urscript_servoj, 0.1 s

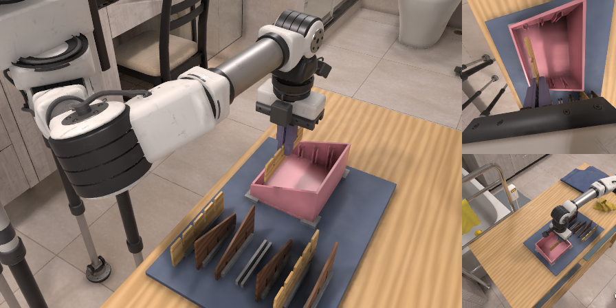R joints 30 110 -79 118 -68 90 -5, 585 219 120, 0 -1 -100, 100 8 0, 3. Torso joints 573. Camera 886 -353 640, -46 61 -64, 80 60 0
servoj([0.5275, 1.9173, -1.3851, 2.0538, -1.1788, 1.5749, -0.0948])
rq_move(248)
set_torso([0.573])

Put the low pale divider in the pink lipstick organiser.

servoj([0.4628, 1.9095, -1.4262, 2.0524, -1.2059, 1.5377, -0.0444])
rq_move(254)
